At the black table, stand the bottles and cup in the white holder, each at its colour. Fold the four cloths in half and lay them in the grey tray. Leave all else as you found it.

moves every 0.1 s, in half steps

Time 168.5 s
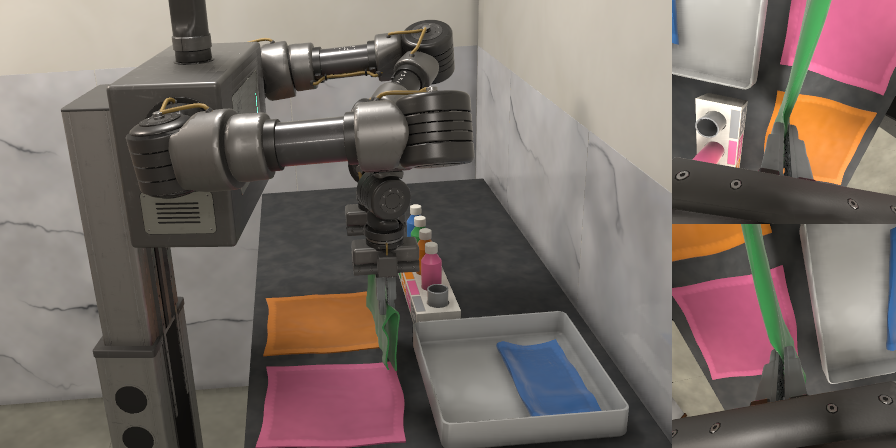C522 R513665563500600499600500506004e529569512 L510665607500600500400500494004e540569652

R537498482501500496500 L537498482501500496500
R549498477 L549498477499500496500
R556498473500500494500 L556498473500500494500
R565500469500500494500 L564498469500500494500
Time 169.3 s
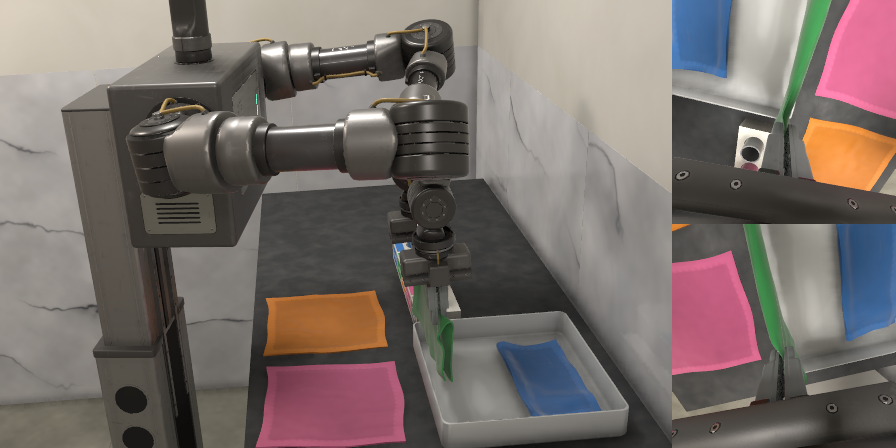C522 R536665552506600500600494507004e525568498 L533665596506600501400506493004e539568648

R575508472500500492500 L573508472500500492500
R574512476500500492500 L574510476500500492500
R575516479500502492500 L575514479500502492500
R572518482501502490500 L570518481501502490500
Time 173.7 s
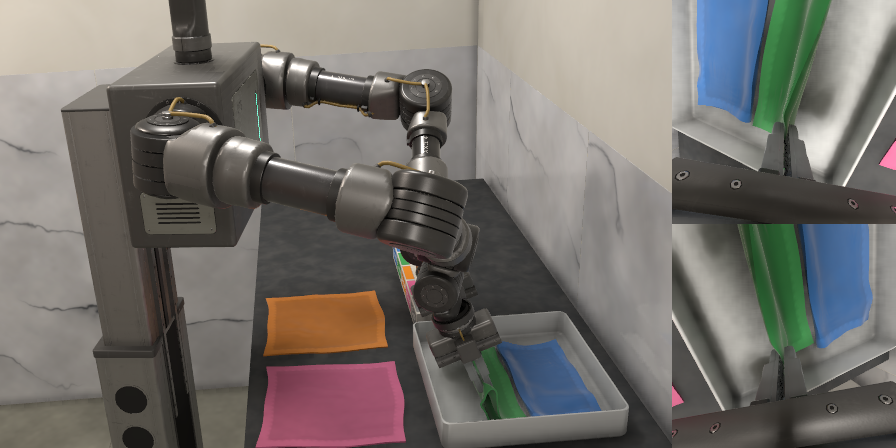C522 R552693543536593503593464507004e522590490 L549693586536593503407536493004e536589631

R475528499e495522496 L475526499500500492500e492538491
R475526499500500494500e495524496 L473528498500500494500e491542495
R475526499500500494500 L475526499500500494500
R475526499500500492500 L477526499500500494500
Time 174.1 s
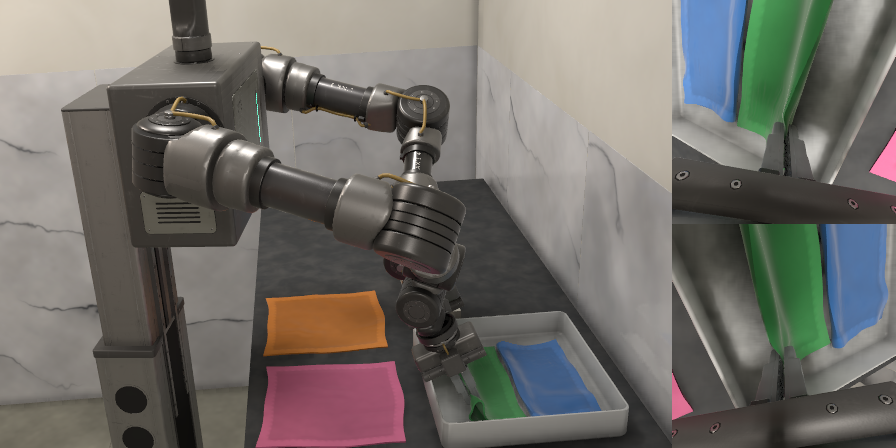C522 R547698543540592503591460507004e521595490 L543698586540592503408540493004e534596629

R478522498 L478522498502500494500
R482518497501500496500 L482518499502500494500
R488512498501500496500 L488512498
L494506500
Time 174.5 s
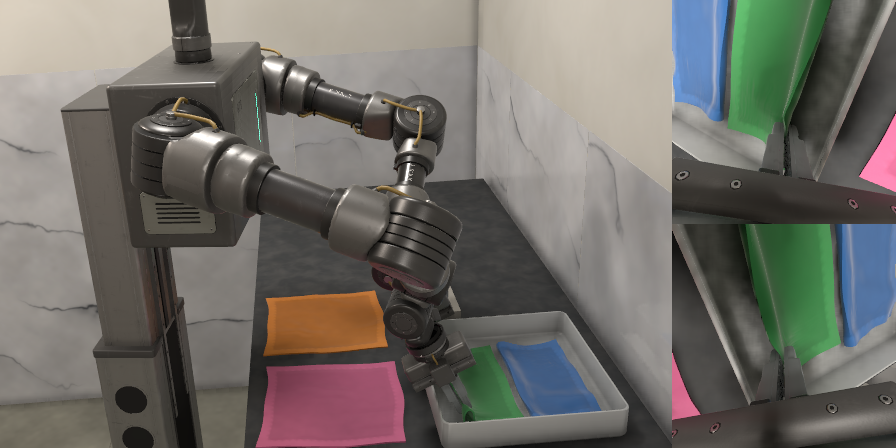C522 R543702542542591503590458507004e520599488 L540702586542591504410542494004e533601626

R498502501
hold
L500500500
hold
R500500500500500500510 L500500500500500500510
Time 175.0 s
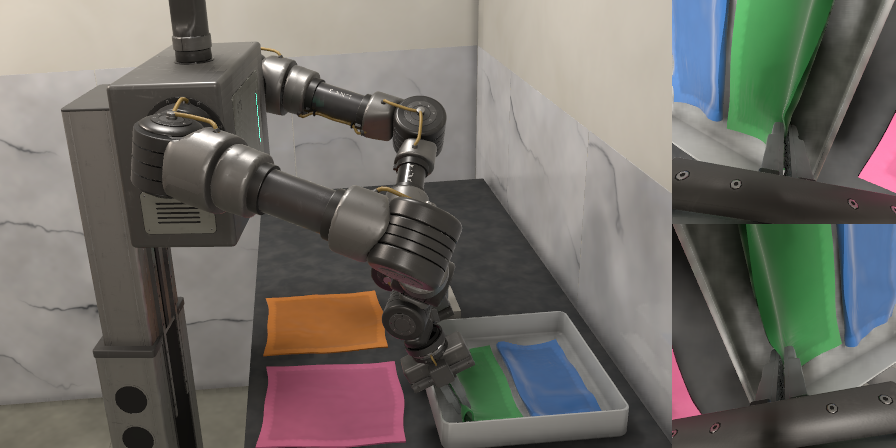C522 R543702542542590503590457507004e520599488 L540702586542591504410542494004e532601626

R498500499500500500509 L498500499498500499509
R494494500500500500511 L496496501498500499516
R490486499 L490486499
R488476498498500499508 L485476500500500500508
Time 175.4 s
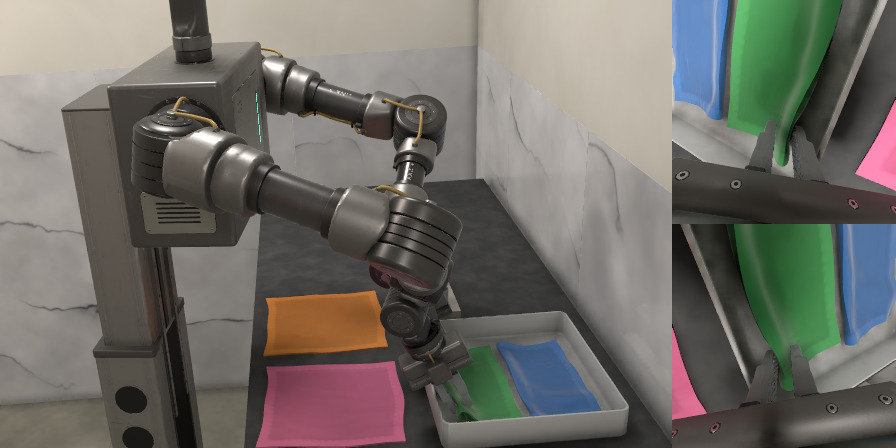C522 R542700542542591503590458507021e520599488 L539700585542591503410542493022e533600626

R484472499 L484470497
R485470500499500502503 L487470500499500502503
R488468498500500506500e506470502 L490468499500500506500
R492466500499500510504e509464505 L492466500500500508504
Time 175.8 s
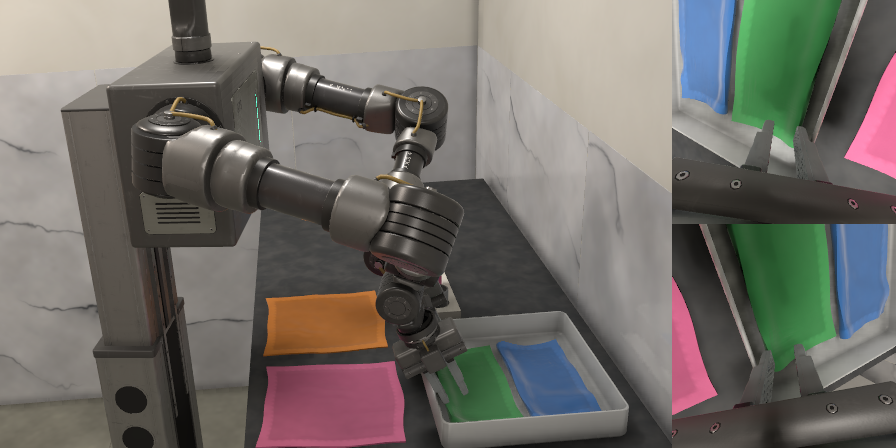C522 R540694542540592503591460507029e520595488 L536694585540592503409540493029e534597626

R494466500498500512500e510460507 L494466500499500510500
R494466500498500512503 L494466500498500512503
R496466501498500512500 L496466501500500513500
R496466501498500512503 L496466501500500513503e507464511
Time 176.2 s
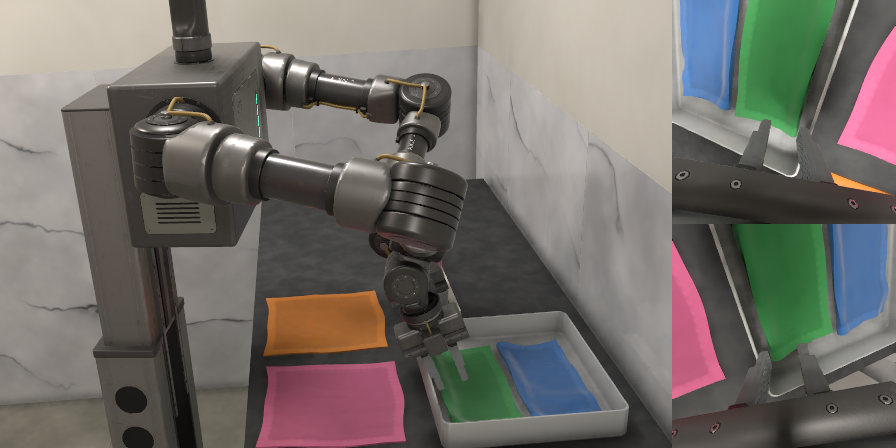C522 R539687542533595502594467507035e522587489 L535687585532595502406532493035e535591629

R494466500500502513500 L496466501498500512500e507450506
R494466498498500512503 L494466498498500512503e505448504
R494466500498500512500 L494466498498500512500e504458507
R496466501499500510500 L494468498499500510500
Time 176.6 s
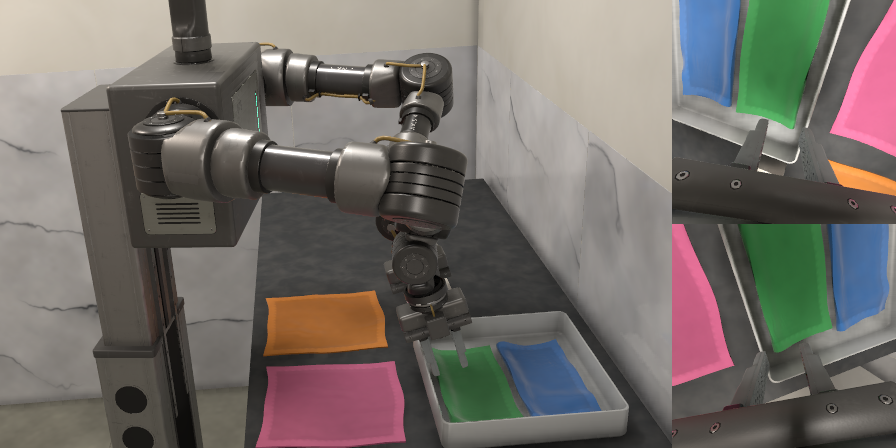C522 R537680542525597502597475507038e523580489 L534680585525597501403525493038e537582631

R496472501499500510500 L496472501499500510500
R496480499 L498480501
hold
R498498499501500502503 L498498499499500502503
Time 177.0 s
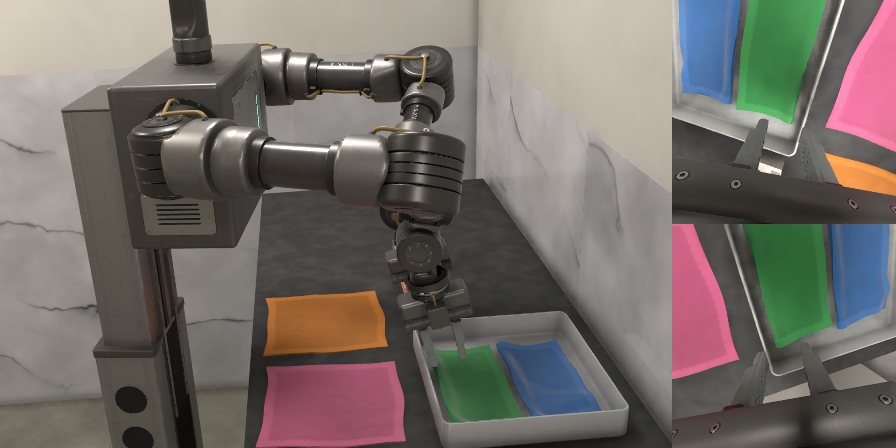C522 R537677542521598501597479507038e523577489 L534677585521598501403521493038e537578633

hold
R500500500500502500500
hold
hold
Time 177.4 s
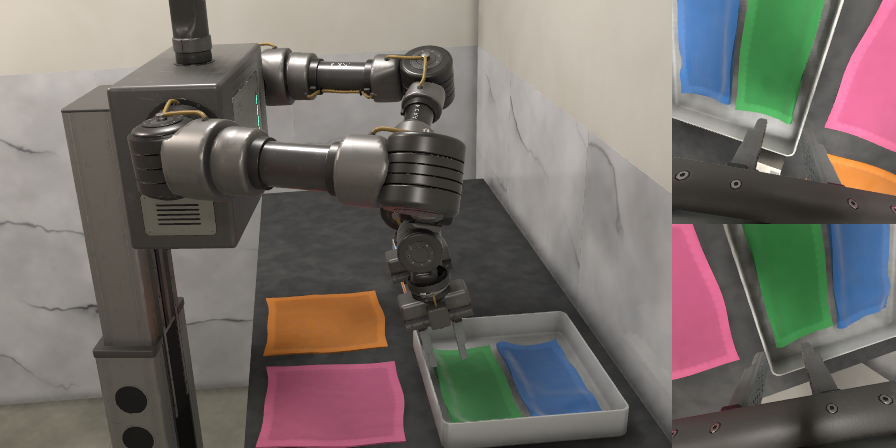C522 R537677542521598501598479506041e522577489 L534677585520598501402520493041e537578633

hold
hold
R484502499499500502500 L485502500502502501500
R468506497501500504506 L467504499501502504506
R443508494500500508500 L447508497500502506500
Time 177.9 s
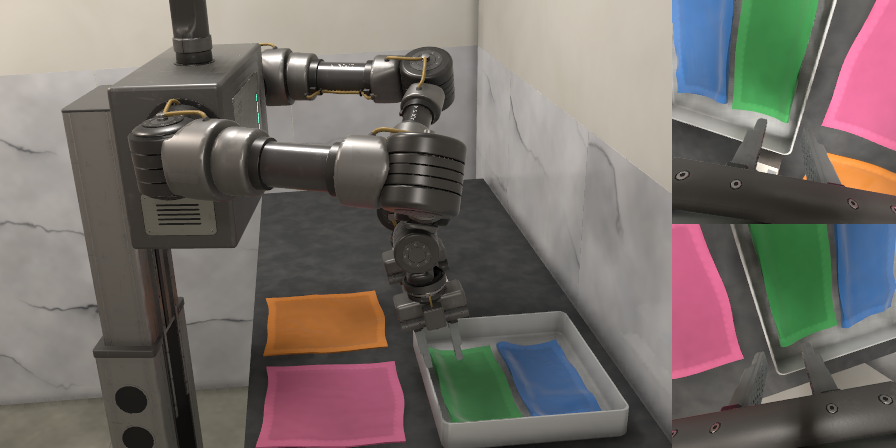C522 R534677541520598501598480506041e522577489 L531677585519598501402519494041e537579632

R428510491499502510512 L431510494500502508512
R412512493499502510500e501512504 L417512492501504511500
R404516492498504512506e505518506 L409514492500504513506
R400520491500502515500e500524508 L407520491500504513500
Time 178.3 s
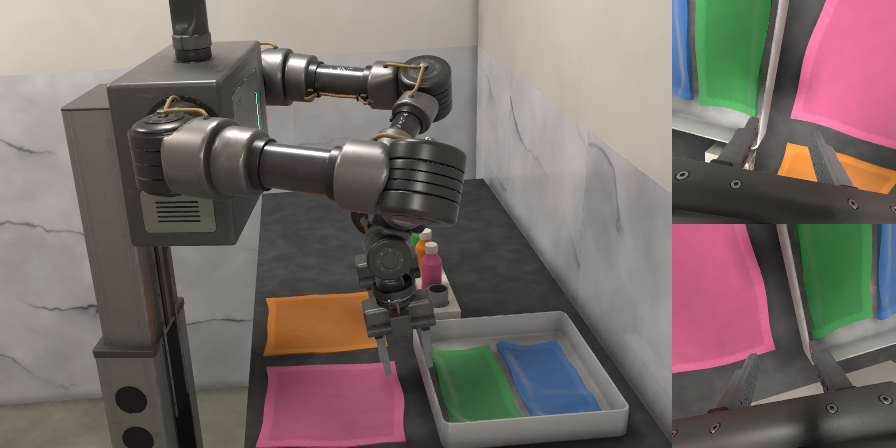C522 R517680540513599501599487505059e522580489 L515680584513599501401513496059e536582627

R403528490500502515500e501534504 L408528493500502513500
R407536489500504513500 L412534493498502512500
R411544490499504510500 L414544493498502512500
R421548493500502508500 L426548495500504508500
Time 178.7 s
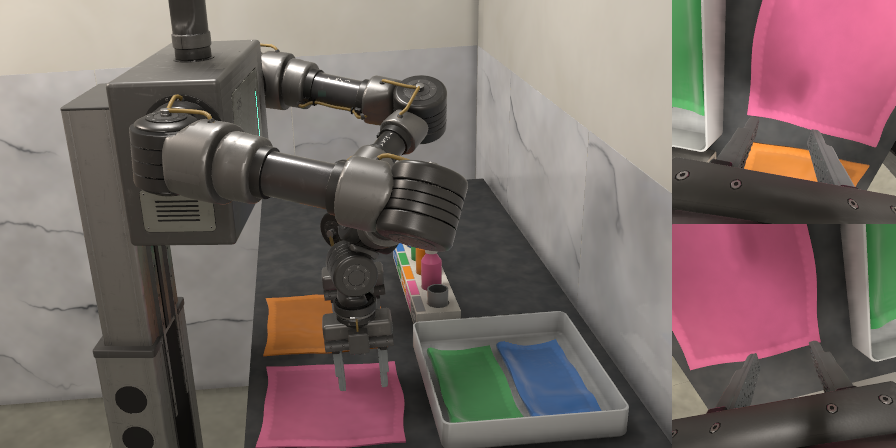C522 R499687538504600500600496503059e522589490 L498687582505600500400505497059e532591621

R433548495500502508500 L437550496500504506500
R449542495 L453542496501502504500e482538478
R465532498 L466532496501500504500
R482518499499500502500e490530497 L484516499
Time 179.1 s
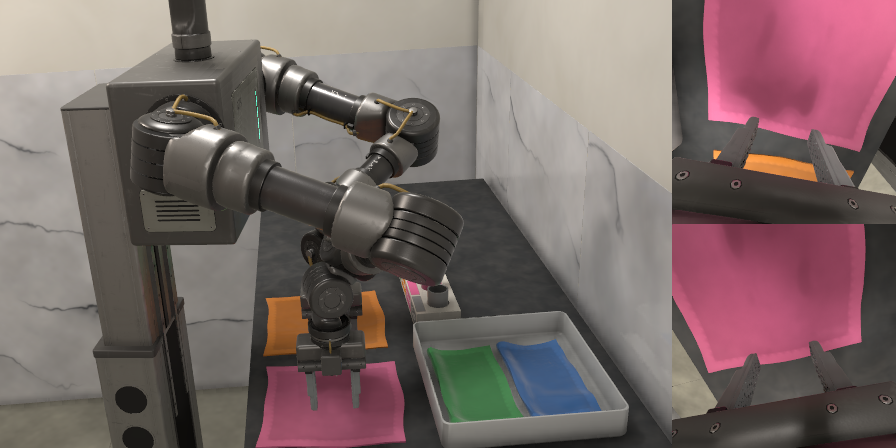C522 R488695537501600500600499502059e520600491 L487695581501600501400501499059e528600616

L494506500499500502500
hold
hold
hold
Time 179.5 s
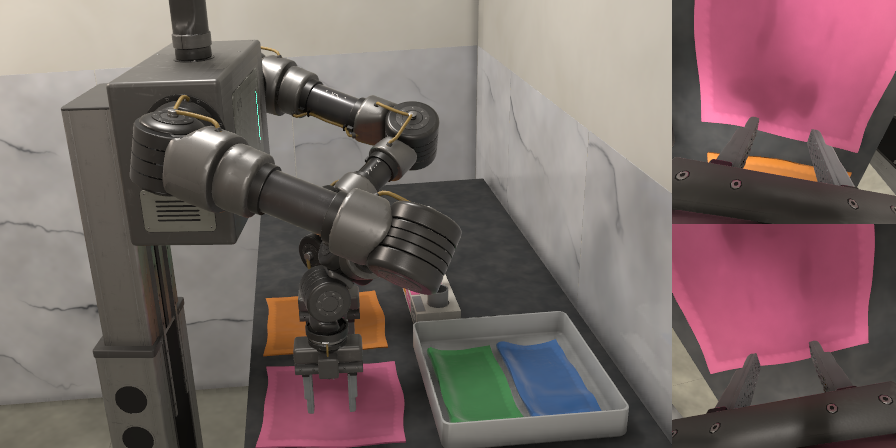C522 R487696537500600500600500502059e520602490 L487696581500600501400500499059e528601616

R500506500 L500506500
R498514499 L498516499
R498526499 L498526499
R498532499 L499532498
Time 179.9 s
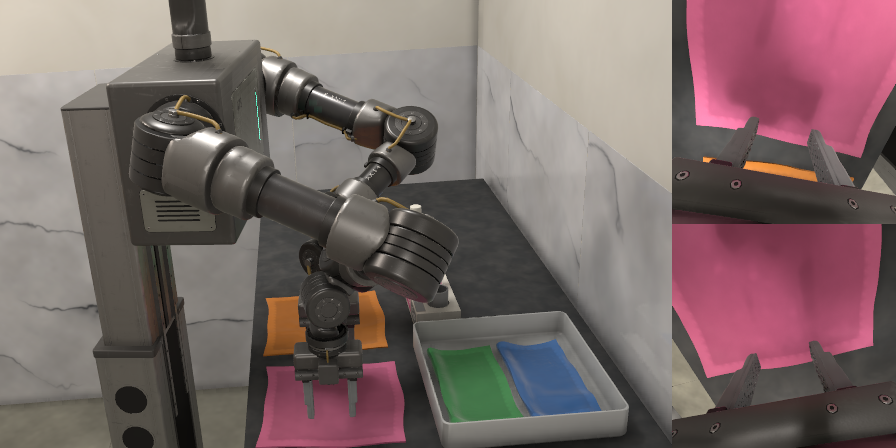C522 R487699537500600500600500502059e519604490 L486699581500600501400500499059e527603616

R500536500 L499536498498500499500e492540512
R500536500e478538483 L499536498e492550521
R499530502e477538481 L498530499e492542519
R498522501e478532483 L500522500
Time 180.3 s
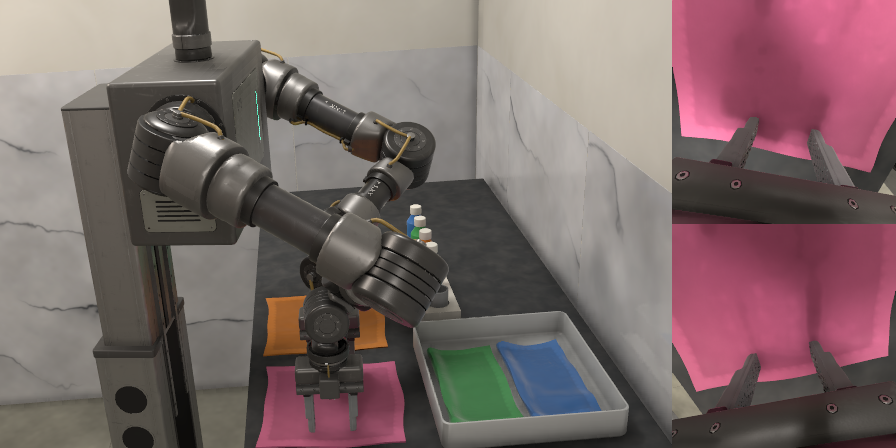C522 R487706537500600500600500502059e515611487 L486706581500600500400500499059e526611619

R498512499
L500504500
hold
hold
hold
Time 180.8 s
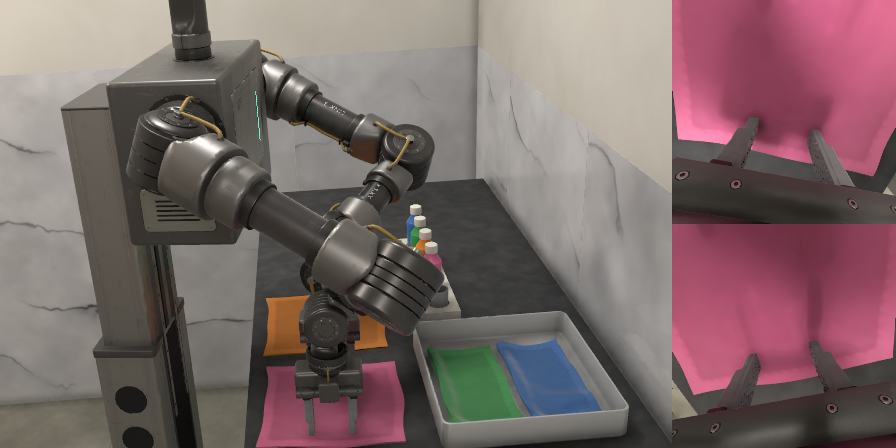C522 R487707537500600500600500502059e513613486 L486707581501600500400501499059e525613619

hold
R500500500 L498502499
R500502500 L500504500
R500506500 L500504500
R500506500 L500504500
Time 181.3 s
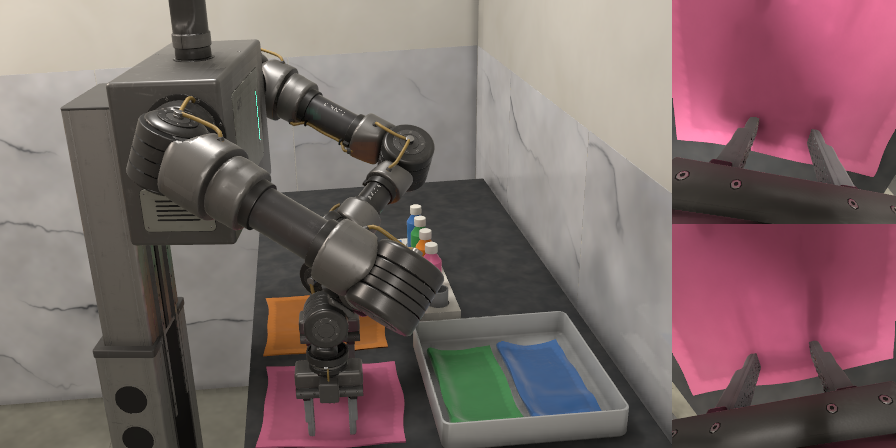C522 R487707537500600500600500502059e513614486 L486707581500600500400500499059e525613620

R500506500 L500506500
hold
L500504500
R500504500500502500493 L500504500500500500493
hold
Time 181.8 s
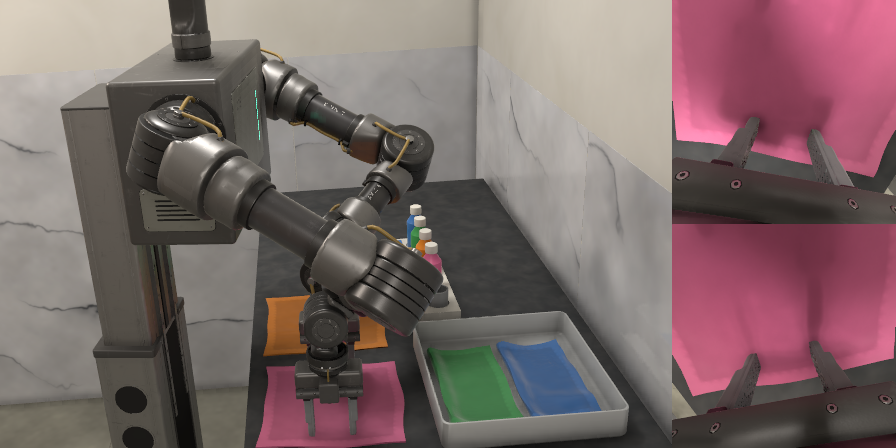C522 R487707537500600500600500501059e513614486 L486707581500600500400500499053e525613620

hold
hold
R500504500500500500493 L502504501500500500494
hold
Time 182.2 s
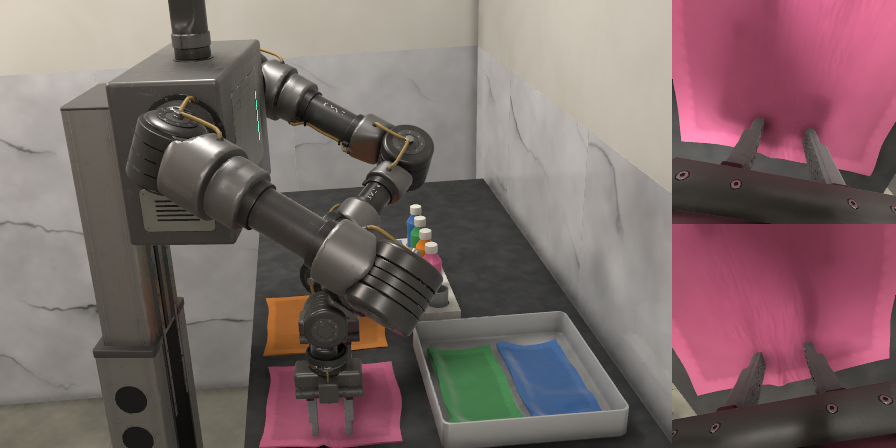C522 R487707537500600500600500501046e513614486 L486707581500600500400500499047e525613620

R500504500500500500494 L502504501500500500493
hold
R500504500500500500493 L500504500500500500493
hold
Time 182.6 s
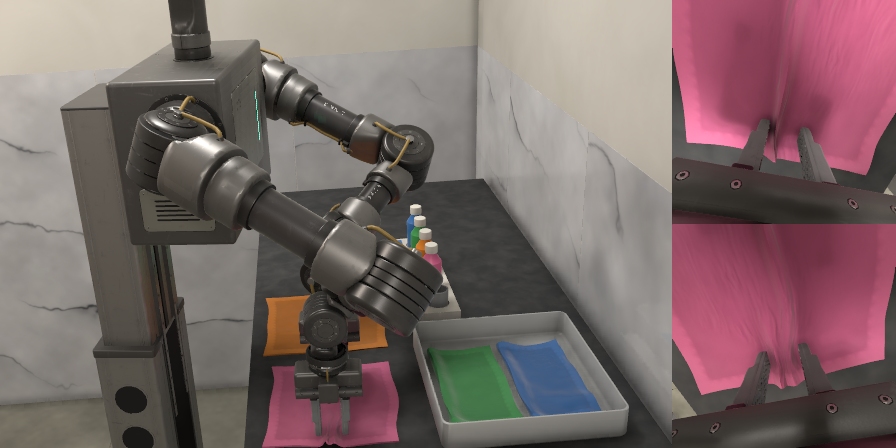C522 R487707537500600500600500501035e513614486 L486707581500600500400500499034e525613620

R502504501500500500493 L500504500500500500494
hold
R502504501500500500493 L502504501500500500493
hold
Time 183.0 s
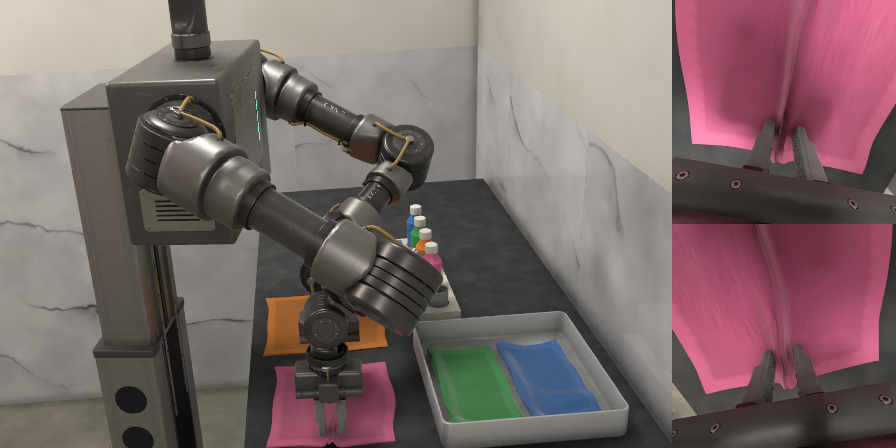C522 R487707537500600500600500501022e513614486 L486707581500600499400500499023e525613620

R500506500500500500494 L502506501500498500493
R500504500
R500504500500500500493 L500504500500500500494
hold
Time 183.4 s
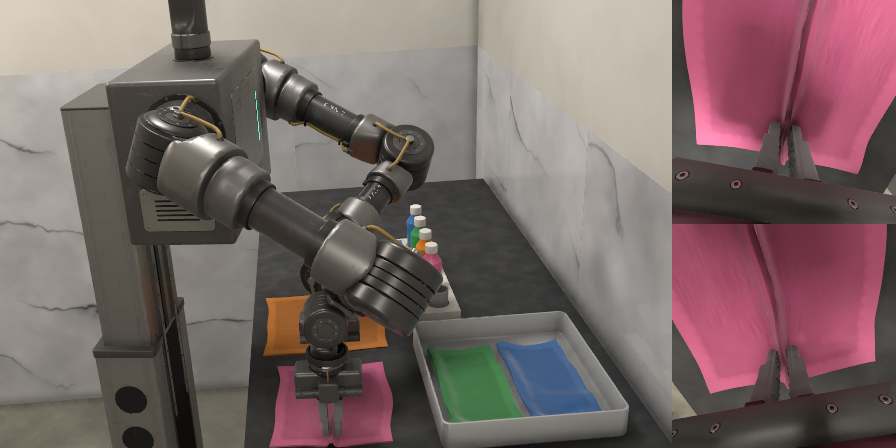C522 R487707537500600500600500501011e513614486 L486707581500600499400500499011e525613620

R501504498500500500496 L500504500500500500496
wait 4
R500506500
L502506501
hold
R501504498
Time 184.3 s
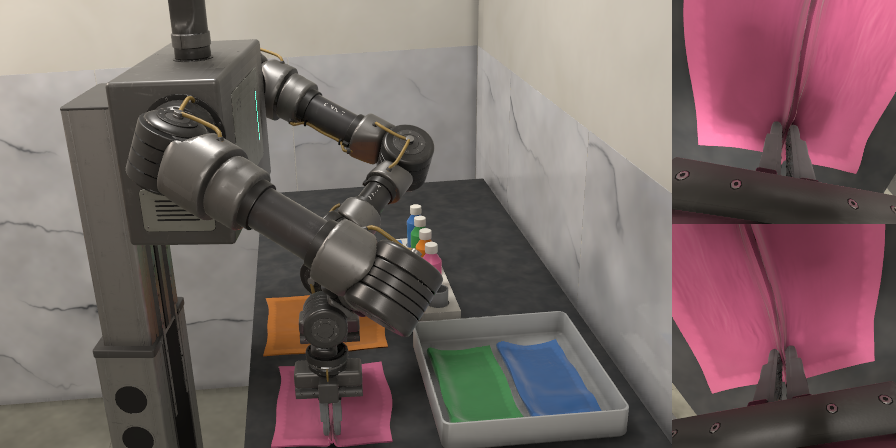C522 R487707537500600500600500501007e513614486 L486707581500600499400500499007e525613620

L500504500
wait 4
R501506498
hold
L502506501
R501504498
hold
L500504500
hold
R501506498
hold
R501504498
hold
L502506501
hold
L500504500
hold
R501506498
hold
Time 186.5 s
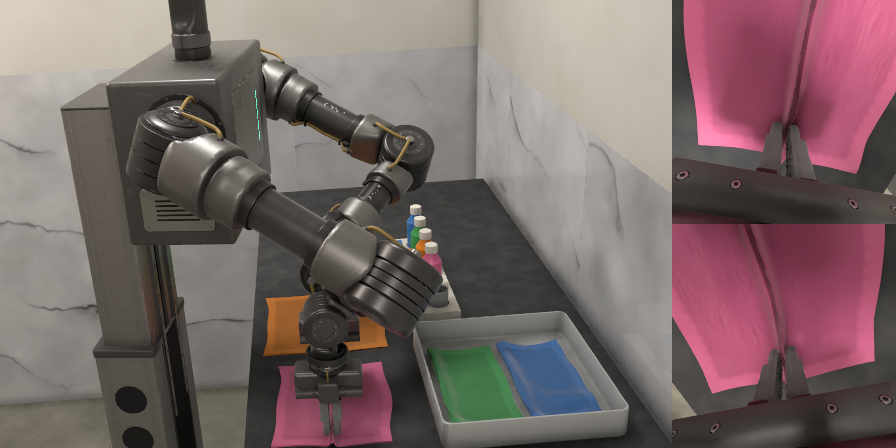C522 R487707537500600500600500501007e513614486 L486707581500600499400500499007e525613620

hold
R501504498
L502506501
hold
hold
R501506498 L502504501
hold
hold
R501504498
hold
L500506500
hold
R501506498
L502504501
hold
R501504498
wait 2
L500506500
R501506498
hold
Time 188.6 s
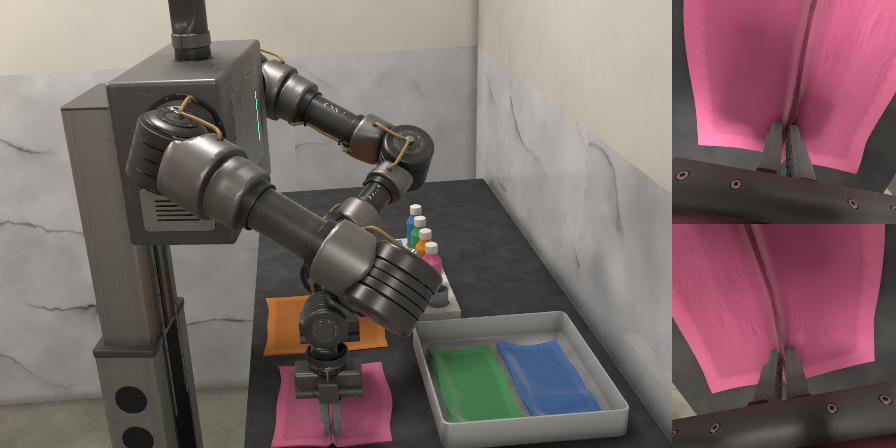C522 R487707537500600500600500501007e513614486 L486707581500600499400500499007e525613620

L502504501
R501504498
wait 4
R502496499 L502496501
R502486499 L502486501
R504472499 L504472501
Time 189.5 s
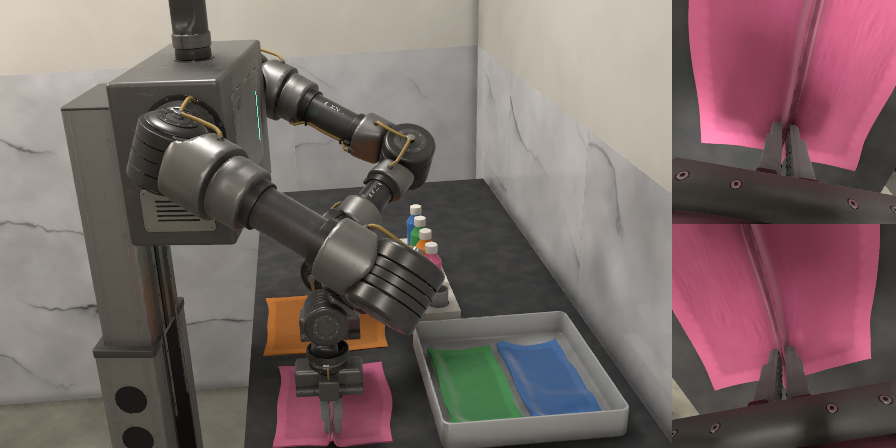C522 R487706537500600500600500501006e513613486 L486706581500600499400500499007e526612620

R506460502 L504460501
R508446502500498500500 L506446502
R508438502 L506438502502500501500e515446490
R508428500 L508428500e518420482
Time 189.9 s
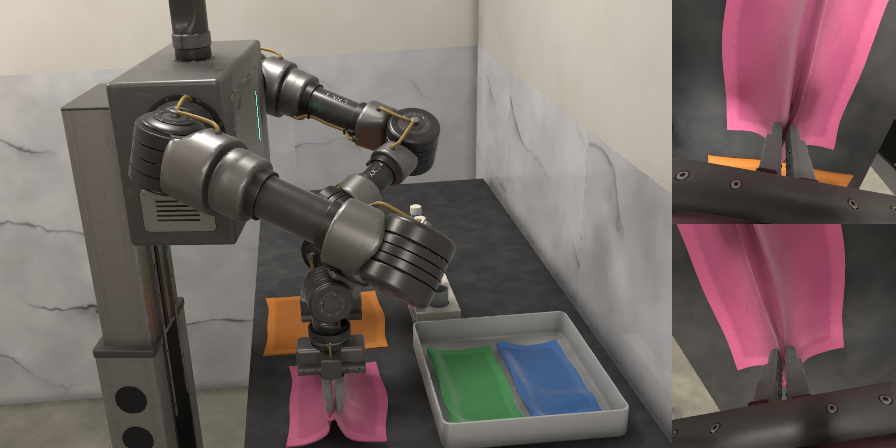C522 R488695537500600500600500502006e517605487 L488695581500600500400500499007e528605619

R511424499 L510424501e514412481
R513422500 L512422502e513418491
R518424503e523406515 L516424501500498500500e516426503
R530430505500498500500e517396511 L529430502501498498500e513414506
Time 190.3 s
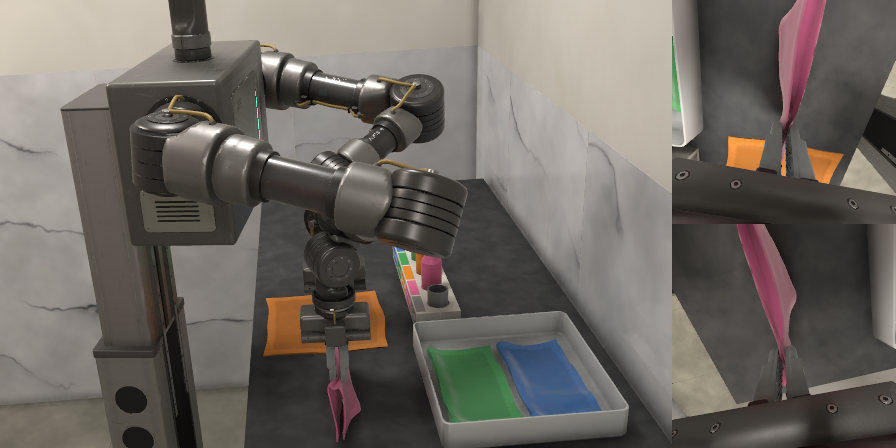C522 R492679537500600500600500502006e522590490 L490679581500600500400500498007e531588617

R544436505501498498500e509400498 L543436504501498498500e515412513
R557450504501498498500e496426486 L555450506501498496500e513432525
R567460505499498496500e491448481 L563460506501498496500e516454538
R575466508499496496500e491460483 L571468507501498496500e513462539
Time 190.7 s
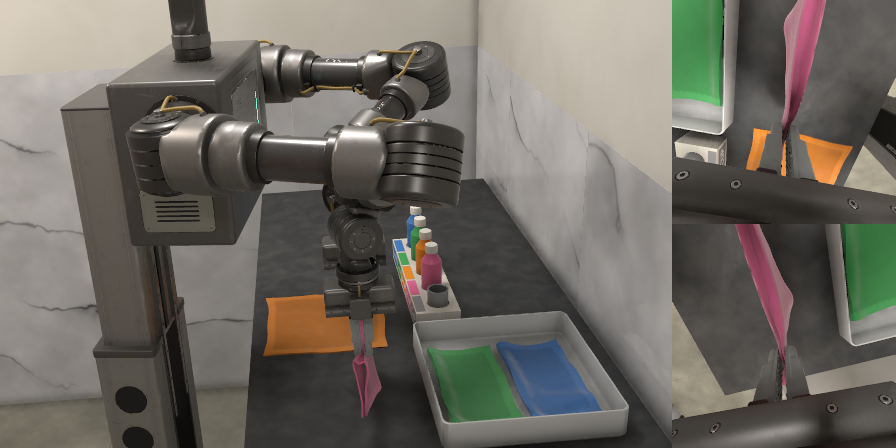C522 R503669538503600500600497504006e522573489 L502669582503600501400503497007e534574622

R577472508499496496500e492466485 L573472507501496496500
R577476508502498494500e491468487 L575476508500496494500
R577478506502498494500e492478491 L573478507500498494500
R577482506500498494500e497484497 L575482508500498494500
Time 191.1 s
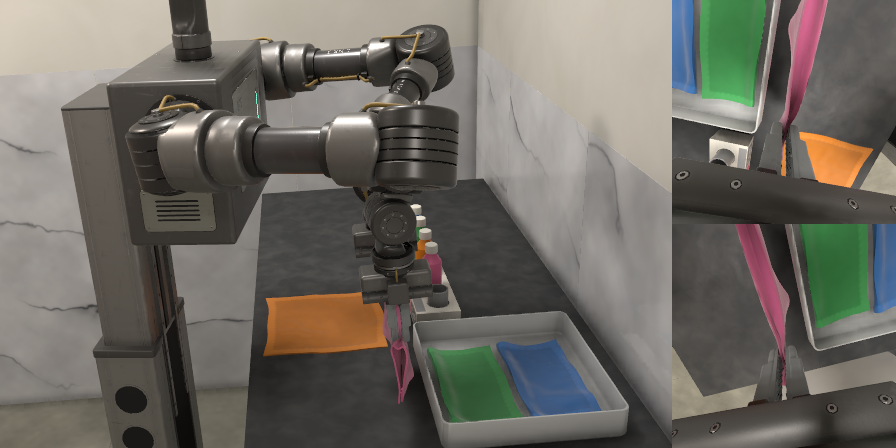C522 R517665539506600501600494505006e521567486 L515665583506600501400506495007e536568630

R579486507500498494500e499490502 L577486506500498494500
R581490507500498492500e502492507 L579490507500498492500
R583494508501498490500 L581494507500500492500
R581498507501500490500e503510503 L581496507501498490500
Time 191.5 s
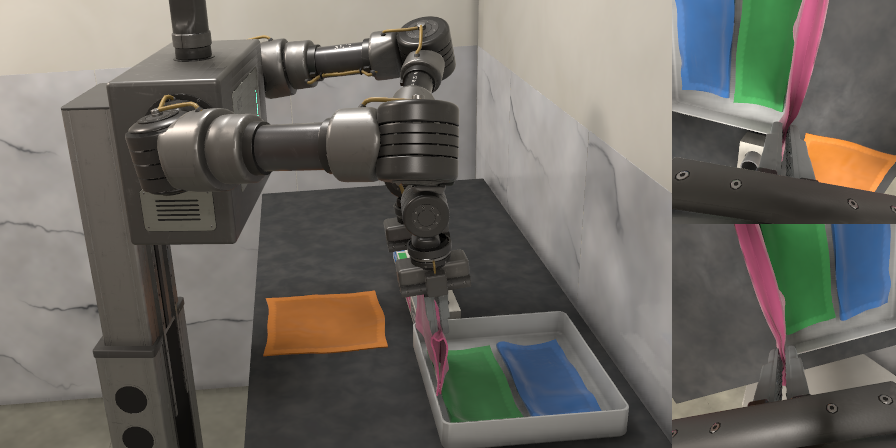C522 R535663541511599501599489507006e521565487 L532663585511599501401511494007e537565635

R579500507500500492500 L579498507501498490500
R581500507500500492500 L579498507501500490500
R583498508501498490500 L581500507500500492500
R583500508501498490500 L581502507500498492500
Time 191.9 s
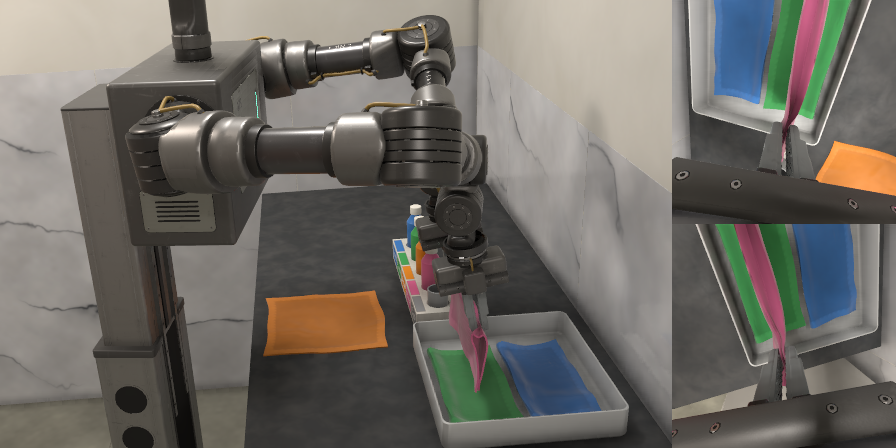C522 R551663542516599502598484507006e522568489 L548663586517599502402517494007e538565638

R581500507501500490500 L579502507500498492500
R582502506501500490500 L579502507501500490500
R581504507501500490500 L581502507501500490500
R581506507499498489500e513508533 L581506507501500490500
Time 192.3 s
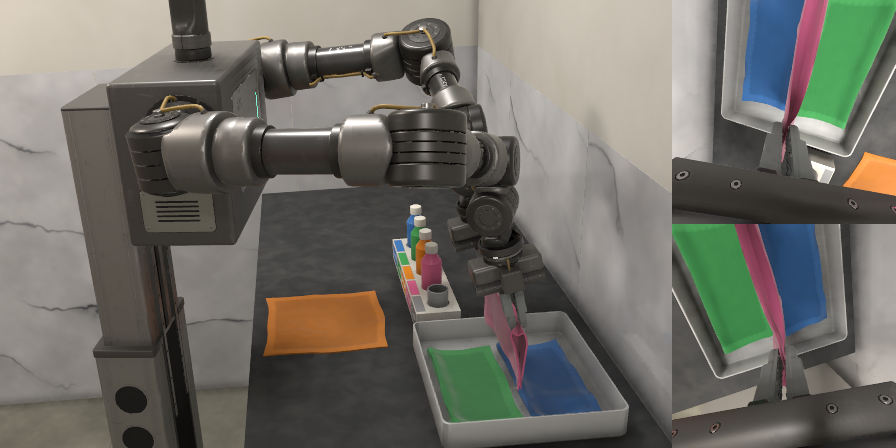C522 R568663544522598502597478507006e524570494 L565663587522597502403522493007e538566638

R581508507499500489500e511506533 L581508507499500489500
R582510506500500487500e511514533 L579510507500500487500
R579512507502500486500e511520533 L580512505500500485500
R577512506502500486500 L576512504502500486500
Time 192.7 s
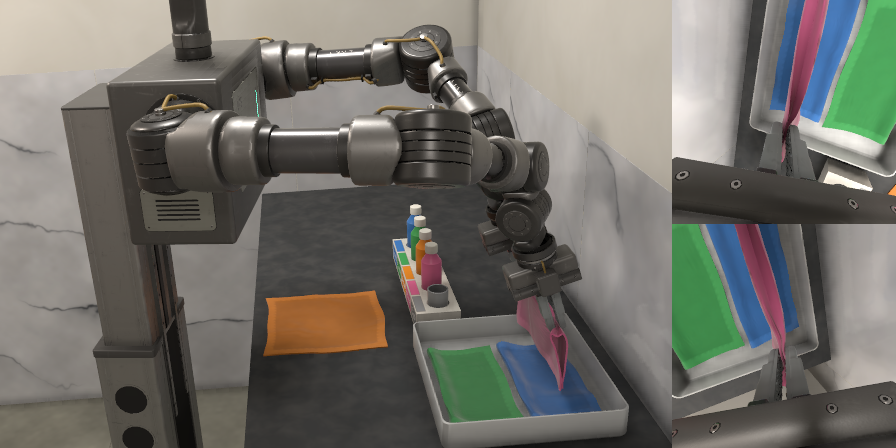C522 R582665545528596502596471507006e527572501 L579665589529596502404529493007e538569636

R572514505502500488500 L570514504502500488500
R562512504501500490500 L561512506501500490500
R549510504500500492500 L549510504500500492500
R536506505500500492500 L537506503500500492500
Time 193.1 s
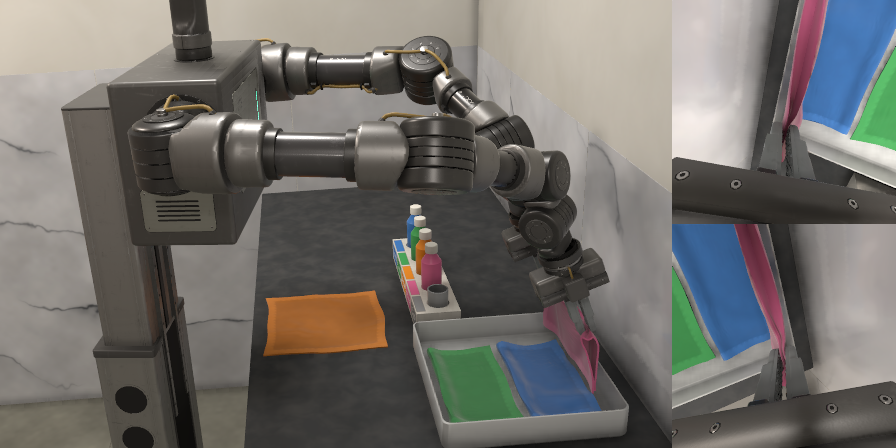C522 R596668546535594503593465507006e528576507 L592668589535593503407536494007e537574633

R524506503500500494500 L527504502
R512502502
R504500501 L504500499
L500500500499500498500
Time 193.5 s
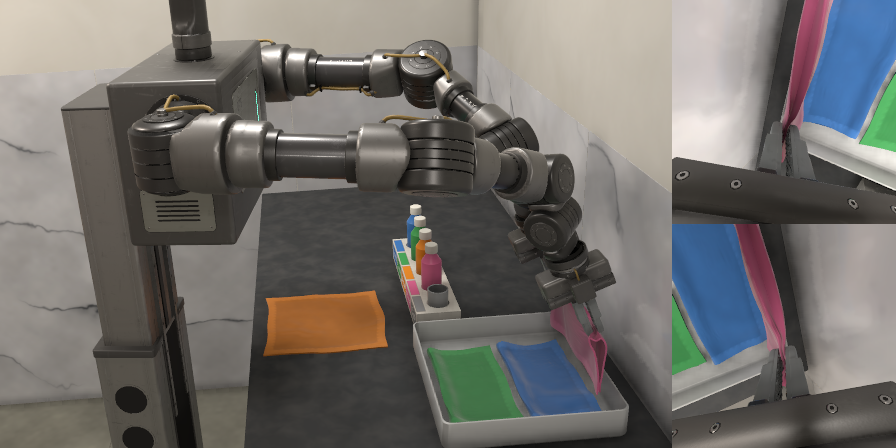C522 R598668546537593503593463507006e529578509 L595668590537593503407537494007e537576631

hold
hold
hold
hold
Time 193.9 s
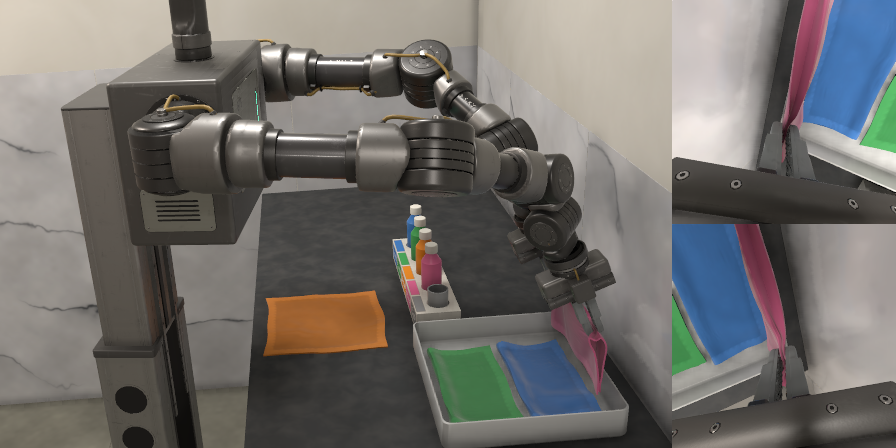C522 R598668546537593503593463507006e529578509 L595668590538593503408538494007e537576632

hold
hold
hold
hold
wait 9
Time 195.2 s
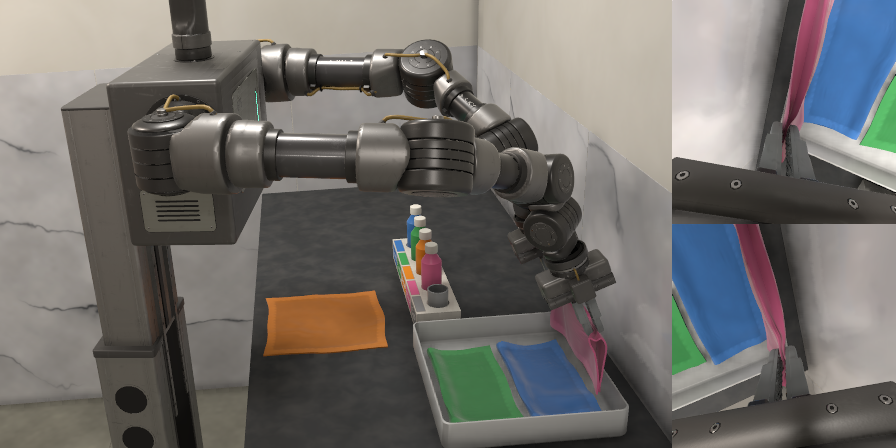C522 R598668546537593503593463507006e529578509 L595668590538593503408538493007e537576632

R500506500501500498500 L500506500
R502512501 L500512500501500498500
R502520499499500496500 L502520501
R504524499500500494500 L504524499501500496500
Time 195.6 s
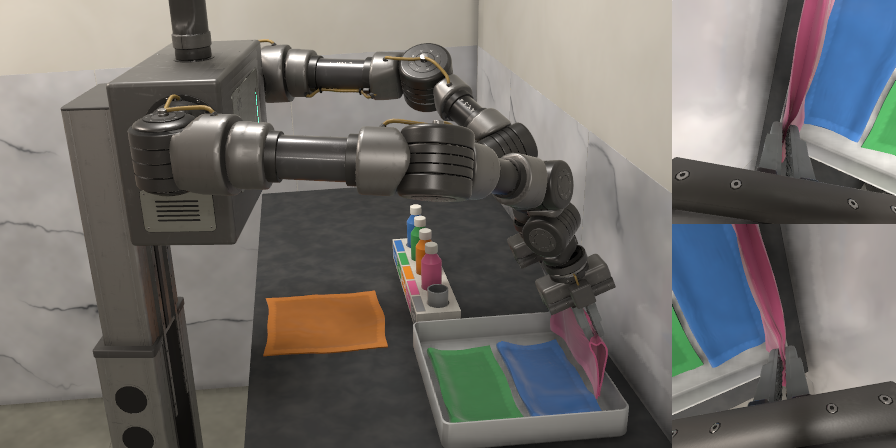C522 R598671546539592503592461507006e529580509 L595671590538592503408538493007e537577631

R502530501500502494500 L504532501500500494500e501534504
R502534501500502494500 L500534500500500494500e502544509
R496534501500500494500 L496534501500498494500e500538508
R490532499500500492500 L489530501500498494500
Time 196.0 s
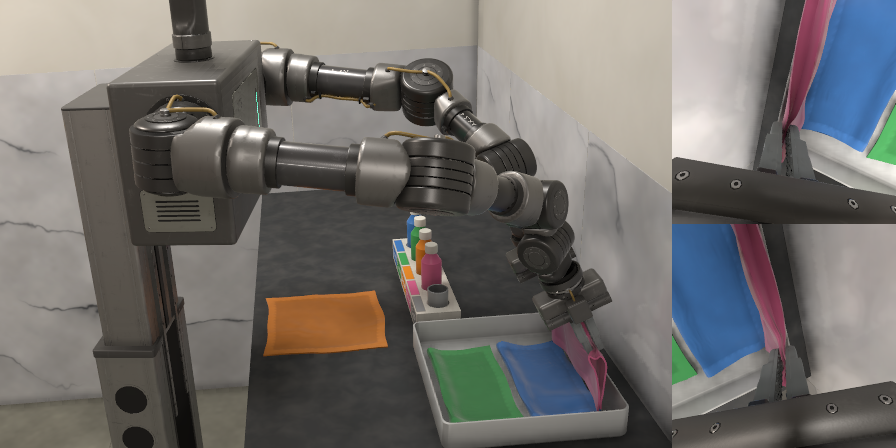C522 R598678546542591503590458507006e528584509 L595678590542591503410542493007e537584632

R480526496500500492500 L480528498500500492500
R474522496500500492500 L476524497500500492500
R471520498502500494500 L472522496500500494500
R473522500502500494500e495508482 L471520498500500494500
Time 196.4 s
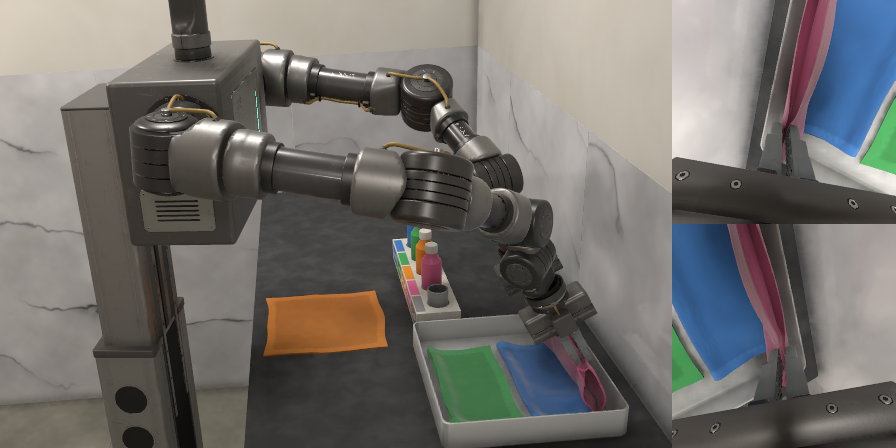C522 R593683546547588503588453506006e527588504 L590683589546589504412546493007e537588634

R473522498500500494500 L473520498500500494500
R473522498500500492500 L473522498502500494500
R473522498500500492500 L473522498502500494500
R473524498502500494500 L471524498500500494500
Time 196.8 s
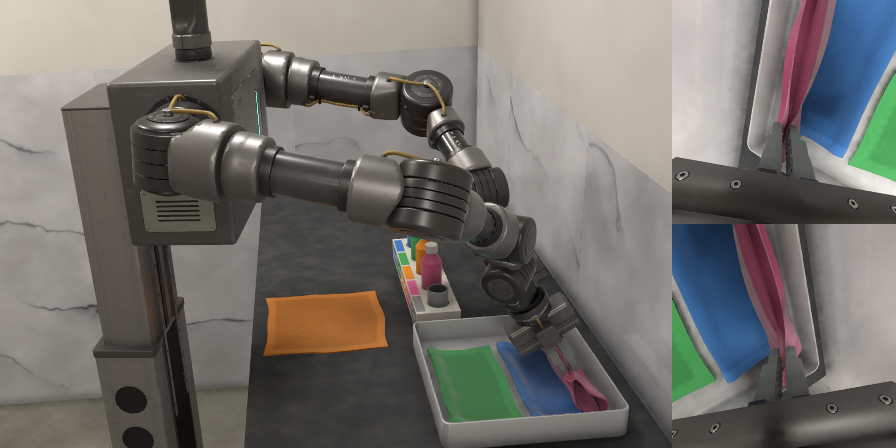C522 R588687545551586503586449506006e526590500 L585687589550587504414550493007e537590634

R473524498502500494500 L473524498500500494500
R475524499500500494500 L475524499500500494500
R475524499500500494500 L473524498502500494500
R474524496500500494500 L475524499502500494500
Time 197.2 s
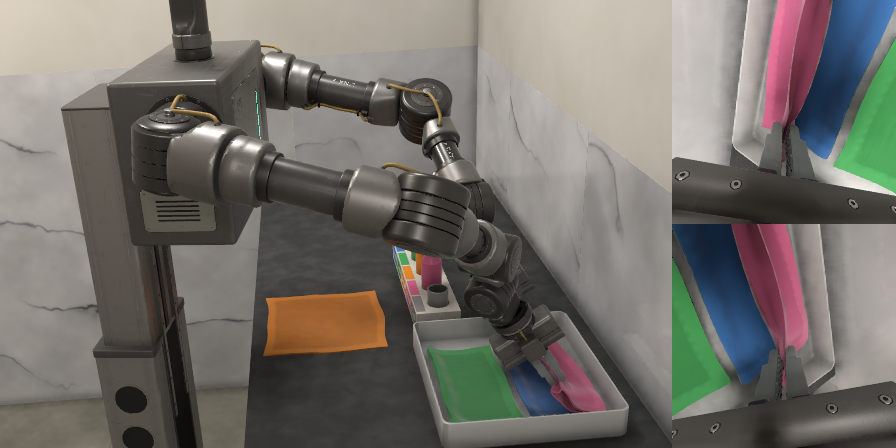C522 R583692545554584504584446506006e524594498 L580692588553584504416554493007e536594634

R476524497500500494500 L476524497502500494500e495512490
R475524499500500494500 L476524497500500494500
R477522499502500494500 L476522497500500494500
R480520498502500494500 L479520500500500494500e494528505
